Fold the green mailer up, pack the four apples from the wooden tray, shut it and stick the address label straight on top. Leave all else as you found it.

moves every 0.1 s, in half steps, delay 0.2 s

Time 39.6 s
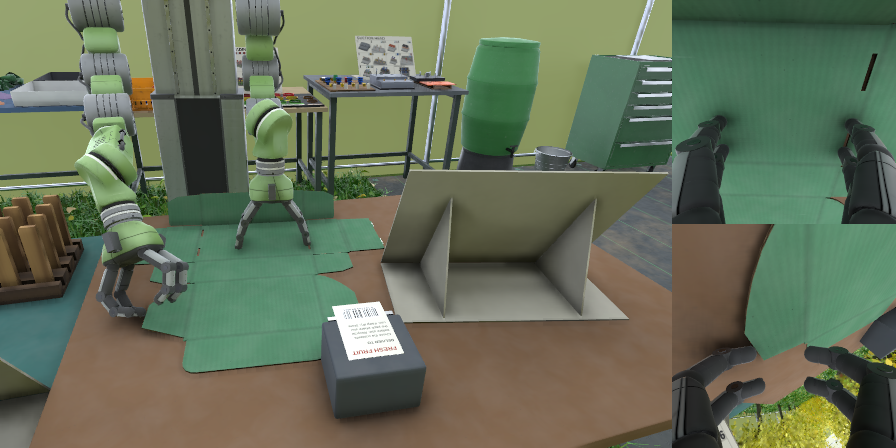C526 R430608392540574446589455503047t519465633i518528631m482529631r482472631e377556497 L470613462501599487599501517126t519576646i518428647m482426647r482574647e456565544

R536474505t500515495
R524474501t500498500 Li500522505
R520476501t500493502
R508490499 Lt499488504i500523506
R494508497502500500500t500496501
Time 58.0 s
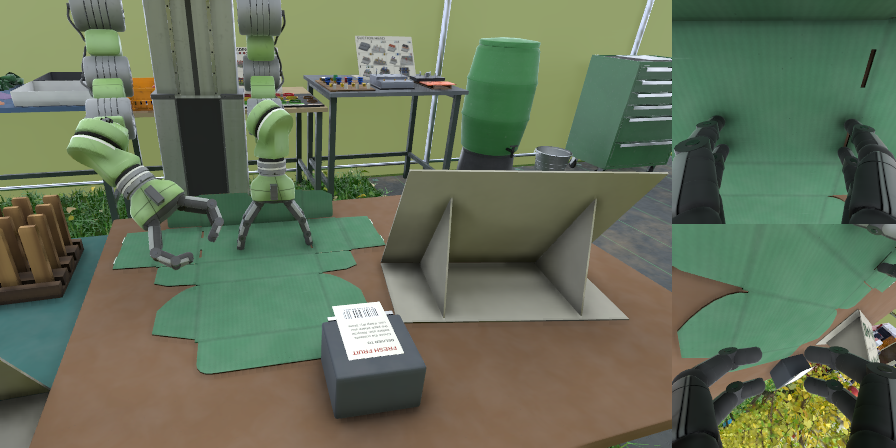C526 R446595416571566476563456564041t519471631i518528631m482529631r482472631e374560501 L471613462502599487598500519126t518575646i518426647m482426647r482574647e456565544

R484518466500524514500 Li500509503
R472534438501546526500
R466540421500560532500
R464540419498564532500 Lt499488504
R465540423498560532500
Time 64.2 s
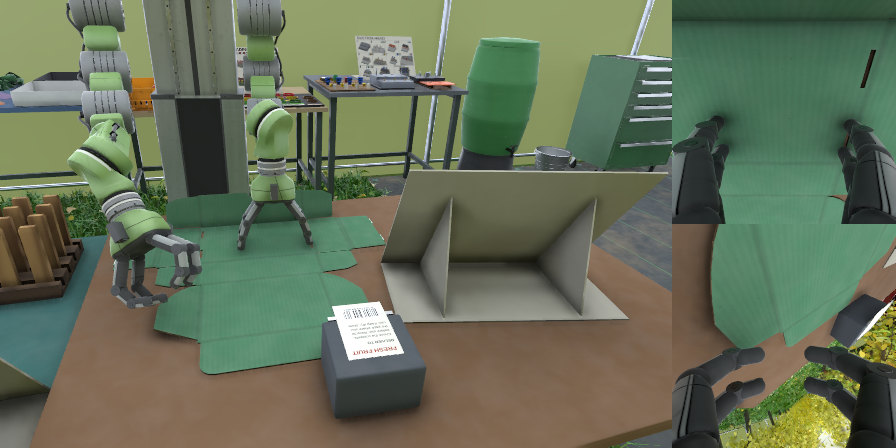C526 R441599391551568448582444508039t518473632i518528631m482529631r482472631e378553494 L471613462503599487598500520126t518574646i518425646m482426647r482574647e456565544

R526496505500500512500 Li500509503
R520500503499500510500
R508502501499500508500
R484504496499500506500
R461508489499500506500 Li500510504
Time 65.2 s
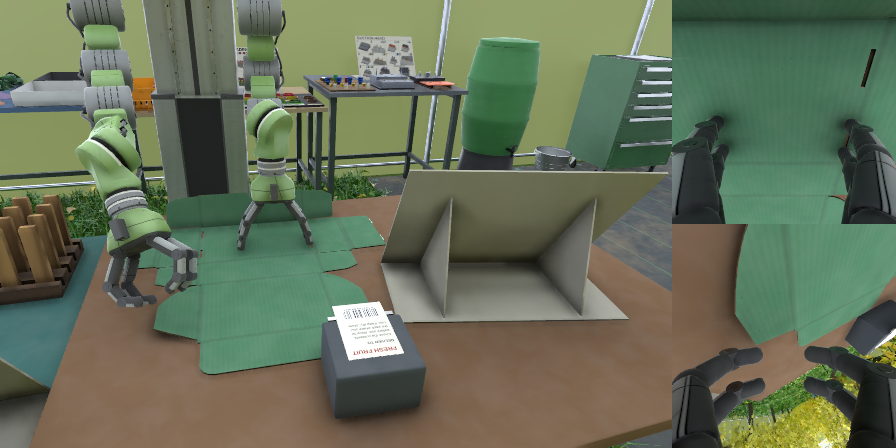C526 R433605390540575447590458508040t518472631i518528631m482529631r482472631e379552493 L471613462503599487598500520126t519575646i518426646m482426647r482574647e456565544

hold
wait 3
Li500510504
R500500500
hold
hold
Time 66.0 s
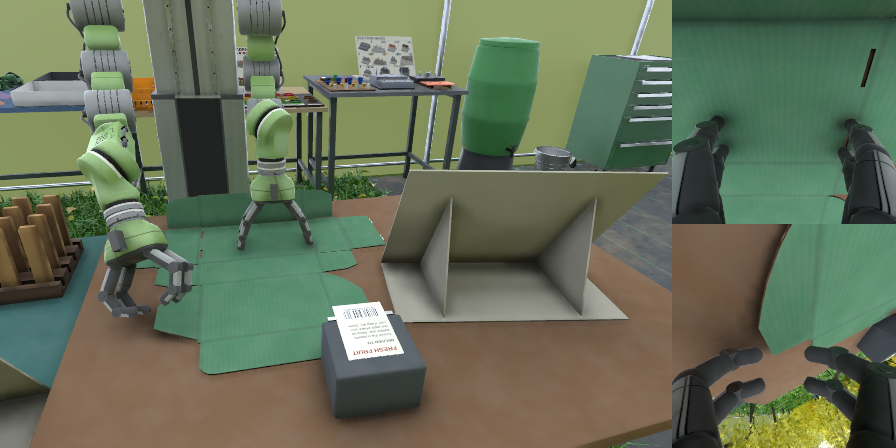C526 R432608390539576447591459508040t518472631i518528631m482529631r482472631e378554494 L471613462503599487598500520126t519575647i518426647m482426647r482574647e456565544

R498502498 Li500511503
hold
R501504496499500504500
R505516493498500518500 Lt497486504
R509526489498500532500
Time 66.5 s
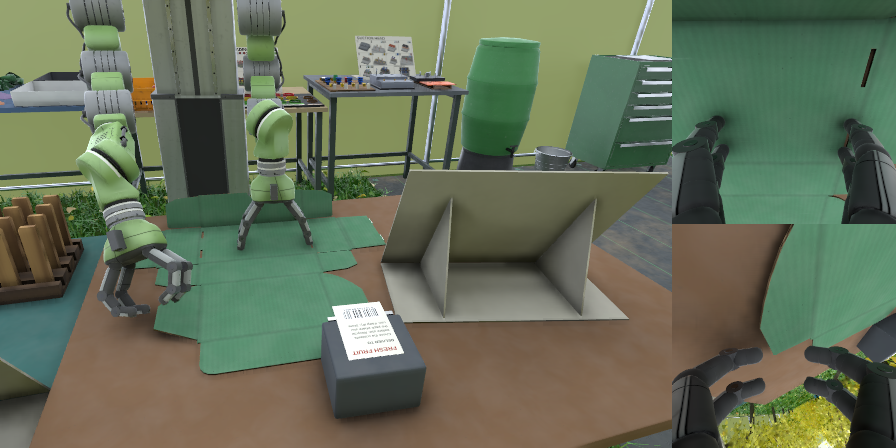C526 R432608390538576447591460508040t518472631i518528631m482529631r482472631e379554494 L471613462503599487598500520126t519575647i518426646m482426647r482574647e456565544

R513530494497500538500
R514526498498500534500 Li500511504
R512520502497500522500
R510508501499502508500
R508504503500502498500
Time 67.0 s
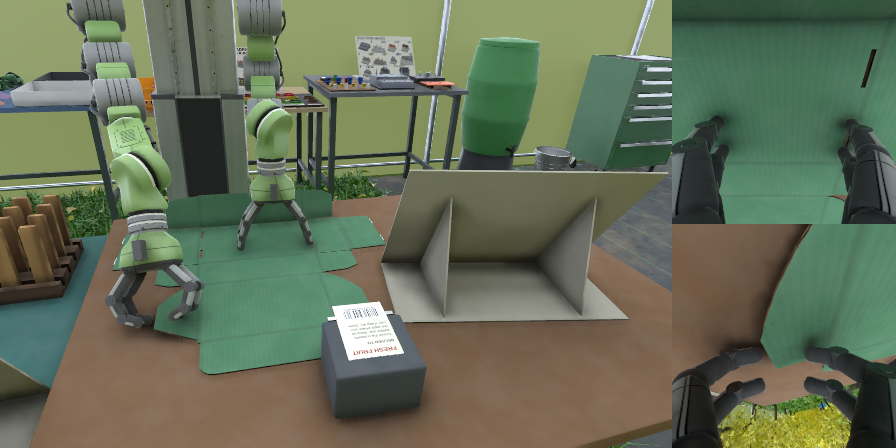C526 R434614389517582445599486509040t518472631i518528631m482529631r482472631e388546489 L471613462503599487598500520126t518575646i518426646m482426647r482574647e456565544

R508502501501500492500 Li500511505
R506500501503500480500
R502496500504500470500
R500494500504500466500t500501500 Lt498486504
R498492498502500466500 Li500511504
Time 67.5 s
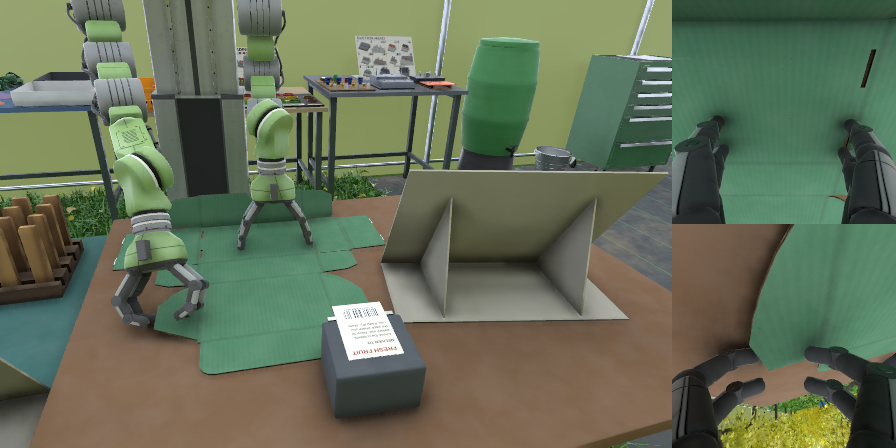C526 R436613390529579446595471508041t518471631i518528631m482529631r482472631e385549490 L471613462502599487598500520126t518575646i518426647m482426647r482574647e456565544

R498492498502500468500
R500490498501500474500
R504486499502500482500 Li500511503
R510482499501498490500
R514482500
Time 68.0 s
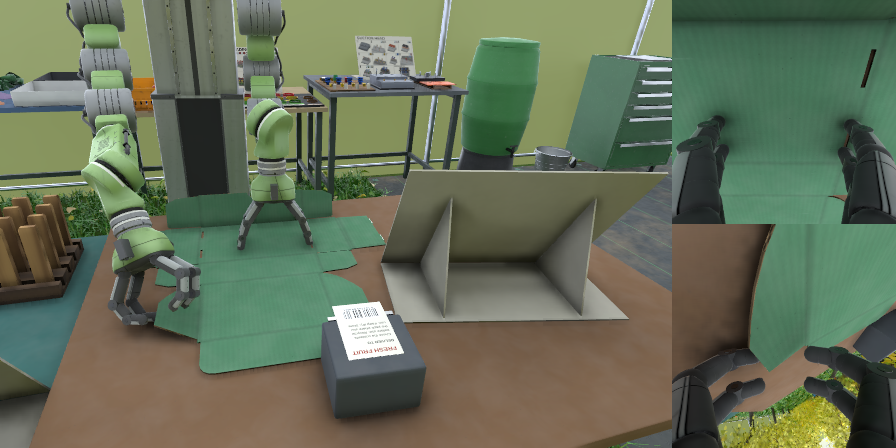C526 R436610390544573448587452507041t518471631i518528631m482529631r482472631e379553492 L471613462502599487598500520126t518575646i518426647m482426647r482574647e456565544

R516490502500500498500t500502500 Lt499485505
R518496504500500500500
R520500505500500502500
hold
Rt501502499
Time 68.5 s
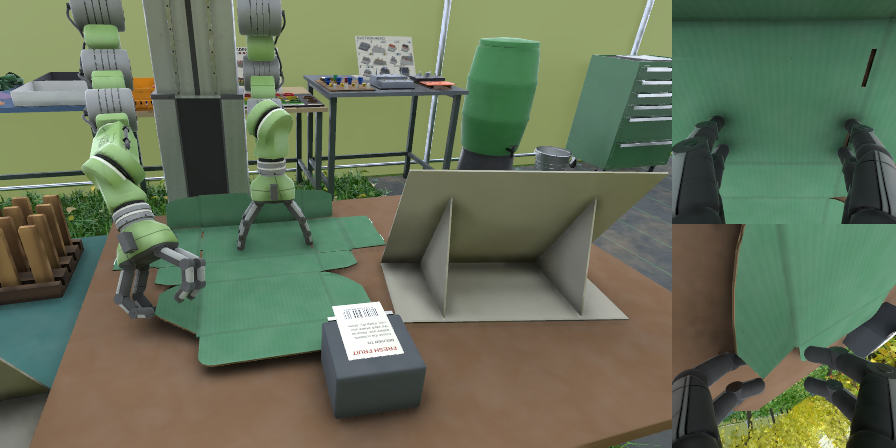C526 R440607390546572448587451508041t518471631i518528631m482529631r482471631e380553493 L471613462502599487598500519126t519575646i518426646m482426647r482574647e456565544

hold
Rt500503498 Lt498484505
Rr500501499
R496504501502502502500 L490536503500506500500 B500500503
R484504498502504502500t500504499 L482536498500508500500t497484505i500511504 B500500507
R470504496502506500500 L475536493498510500500 B500500512
R460504495502508500500r500501500 L467536490498512500500 B500500516
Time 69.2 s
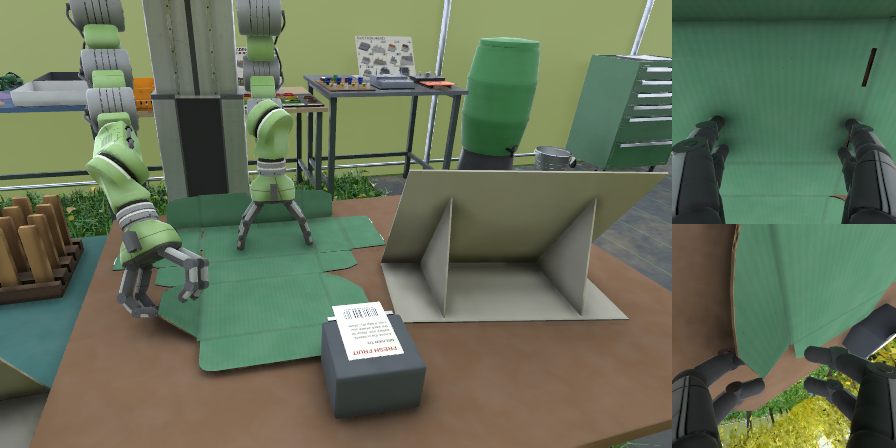C526 R440607390545572448587452508041t519471631i518528631m482529631r482471630e381553492 L471613461502599487598500519126t519575646i518426646m482426647r482574647e456565544

R455504492502508500500t500503499 L463536487498512500500 B500500519
R453506492500510500500 L461536487500514500500 B500500520
R453504492500510500500 L463536487500514500500 B500500520
R456504494502508500500 L467536488500512500500 B500500518
R466504496502506500500 L473536493498512500500 B500500514
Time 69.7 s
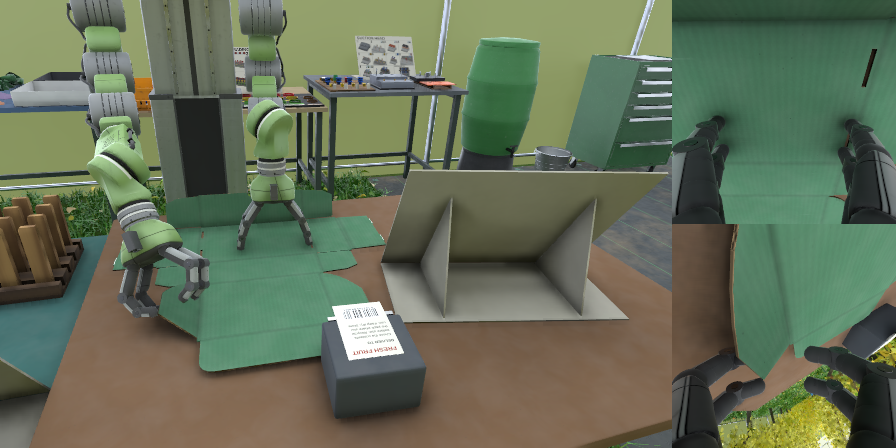C526 R440607390545572447587452508041t519471631i518528631m482529631r482472631e381556493 L471613462502599487598500519126t518575646i518426647m482426647r482574647e457565544

R478506497 L480536495498510500500 B500500510
R492504501 L488536500
hold
Lt498484504
hold
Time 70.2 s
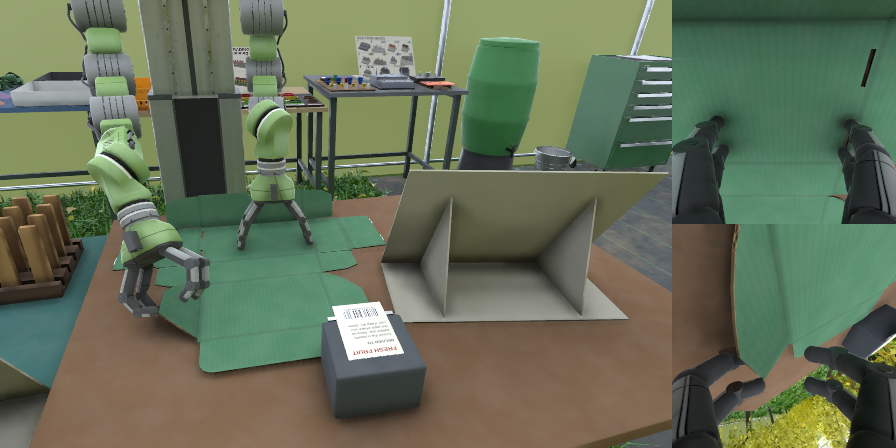C526 R441607390545572448587452509041t519472631i518528631m482529631r482472631e381557493 L471613462503599487598500519126t518575646i518426646m482426647r482574647e457564545

hold
R490508501528522489500t499503499
R480516501555544481500
R481522506570554477500
R487518508565552478500r500499501 Lt498484505
R496520534542534487500r500499500 Li500512505
R507524555r500499500
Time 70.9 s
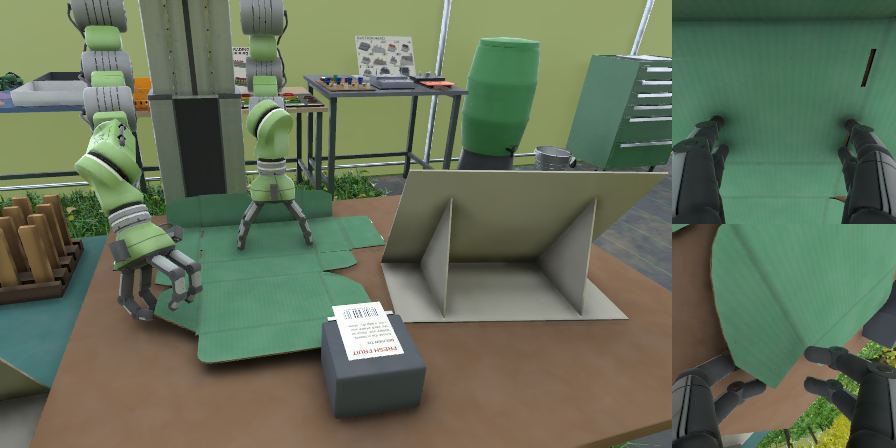C526 R437610392543584466573446459038t518474630i518528631m482529631r482473630e382546483 L471613462503599487598500519126t518575646i518425646m482426647r482574647e457564545

R523520541504502501500t500499500
R537504509498496500500
R538498501490478499500 L495534505i500512504
R533490510478458497500t501500500 L495536505
R533480522466444496500
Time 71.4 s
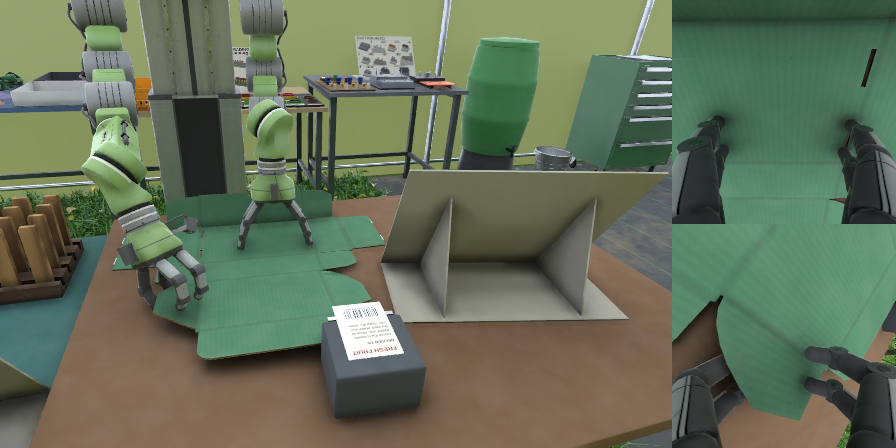C526 R442613399543585470571447454040t518472630i518528631m482529631r482472630e384548487 L471613462502599486598500519126t518575646i518426647m482426647r482574647e457564545

R537468529458438495500t501501500
R528456534452430494500 Lt498483505i500512503
R517444540446424495500
R504436547441418501500t500502499i500495499m500495499r500506499
R496436550441418505500t500507497i500490496m500489496r500513496
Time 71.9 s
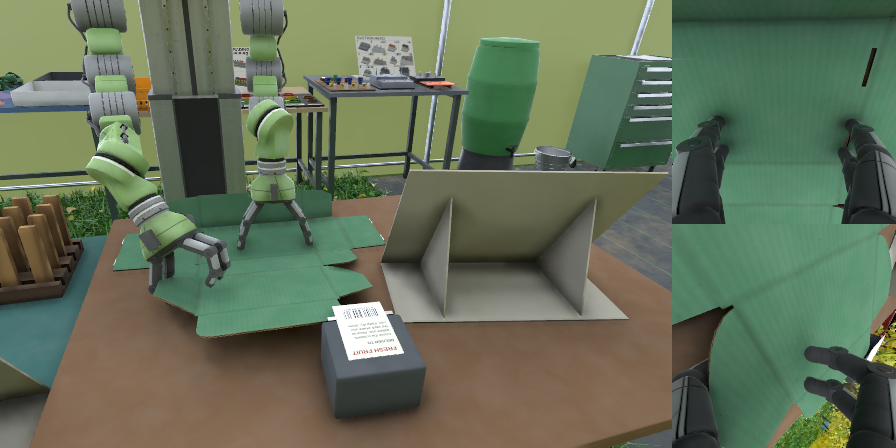C526 R449605406562573471578440516044t519468632i518528631m482529631r482468631e379558496 L471613461502599486598501520126t519576646i518426647m482426647r482574647e457564544

R497458536461444503500t500511495i500484493m500484493r500519493
R502482514t500509496r500520493
Rt500502499i500497499m500497499r500512497 Lt497481506
Rt500497501i500505503m500505503r500503501 Li500511504
R512498502500498502500t500494502i500509504m500509504r500500502
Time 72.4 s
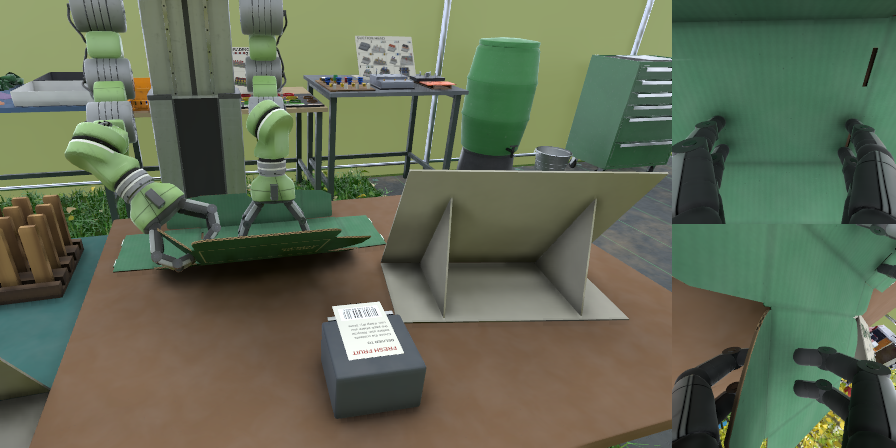C526 R447595414573565478560455566021t519477629i518513624m482514625r482476627e375561500 L471613461502599486598501520126t519576646i518427646m482426647r482574647e457564545

Ri500508504m500508504r500500502 Lt497480506
Rt500501500i500508503m500507503r500501502
Rt499500500i500508502m500507502r500500502 Li500511504
Li500511504
Rt500499501r500503501
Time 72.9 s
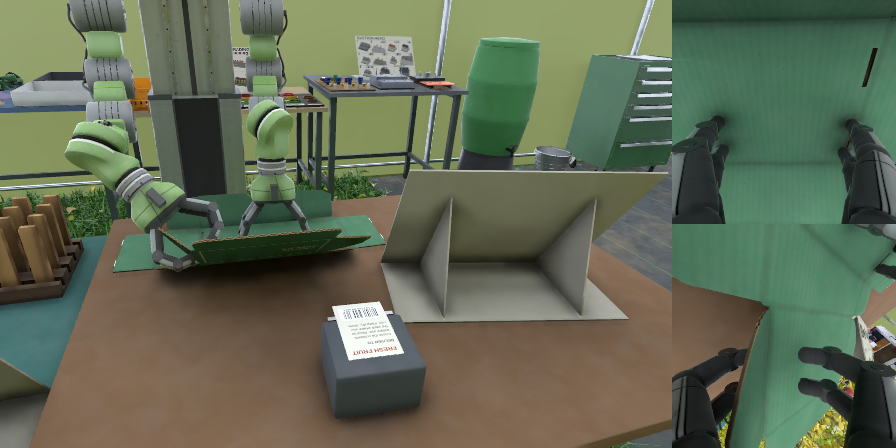C526 R448595415573565479560455566037t519472630i518525630m482525630r482470631e375561499 L471613461503599486598500521126t518576646i518426646m482426647r482574647e457564545

Rt501500500r500504500
hold
Rr500506499
R510500501 L499536510t497480505 B500499500
R516500502r500507498 L503536510 B500497498
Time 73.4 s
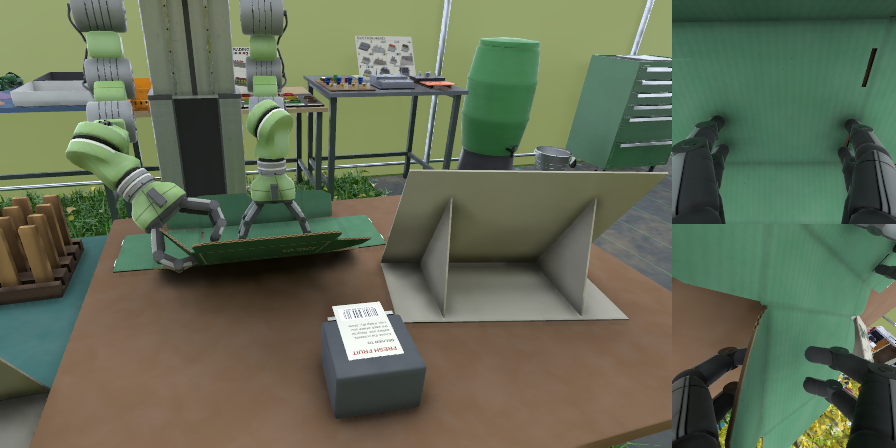C526 R448595415573565479560455566042t519471631i518528630m482528630r482468632e375561499 L471613461503599486598500521126t518575646i518426646m482426647r482574647e457564545

R522500505500498502500 L510536513500506500500i500511505 B500495497
R530500506r500508498 L514536516 B500493496
R535500509500498500500t499501499r500508498 L520536517500506500500 B500491495
R541500509500496500500r500509498 L524536519500506500500 B500490493
R547500512 L529536522500504500500i500512504 B500488492
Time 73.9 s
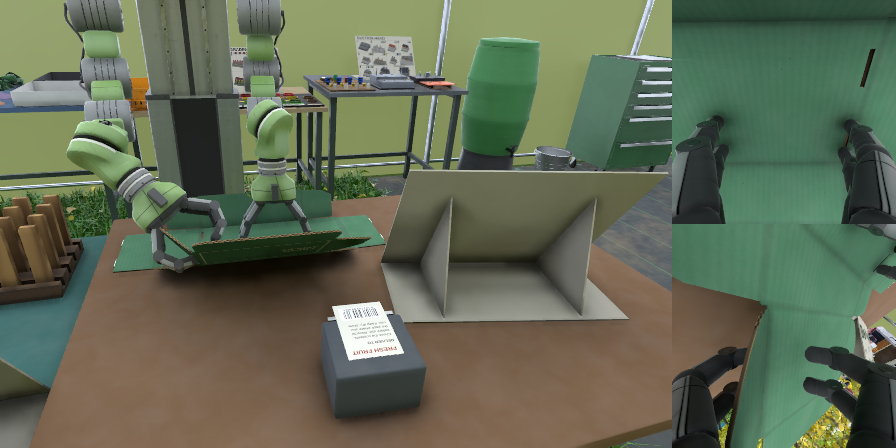C526 R448595415573565478560455566041t519471631i518528630m482528630r482469631e374560499 L471613461503599486598500521126t518574647i518425647m482426647r482574647e455564544

R553500513502496502500r500509498 L533536522500504500500t498482505 B500487491
R557500515502496502500r500509498 L537536523500504500500i500513504 B499485491
R560500516500494502500t500500501 L539536525500504500500 B499485490
R562498516r500509498 L543536526500504500500 B500484490
R564498518500496500500 L545536528500502500500i500513503 B500483489
